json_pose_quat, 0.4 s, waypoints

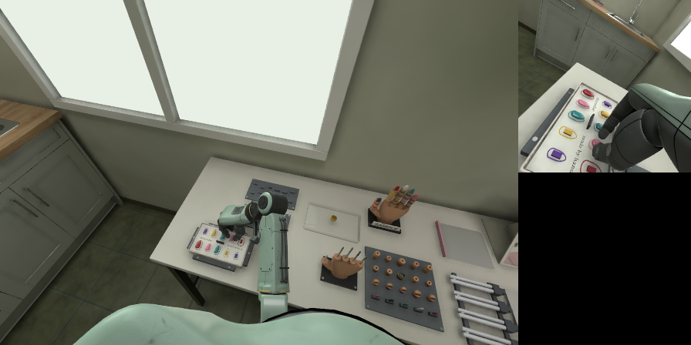R 319 386 51, -12 1 -99, -32 95 5, 1, tips 20 41 149, 21 71 151, 8 53 90, -14 49 79. Base. Head 41 49. Camera 89 51 847, 50 44 -75, 66 -75 0
{"arm": {"position": [0.319, 0.386, 0.051], "rotation": [0.057, 0.165, -0.985, -0.015], "gripper": 0.001, "thumb": [0.020, 0.041, 0.149], "index": [0.021, 0.071, 0.151], "middle": [0.008, 0.053, 0.090], "ring": [-0.014, 0.049, 0.079]}, "base": [0.000, 0.000, 0.000], "head": [0.719, 0.848]}

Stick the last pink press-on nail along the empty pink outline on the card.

{"arm": {"position": [0.322, 0.388, 0.052], "rotation": [0.059, 0.165, -0.984, -0.014], "gripper": 0.000, "thumb": [0.020, 0.044, 0.149], "index": [0.022, 0.067, 0.150], "middle": [0.008, 0.052, 0.090]}, "base": [0.000, 0.000, 0.001], "head": [0.717, 0.849]}
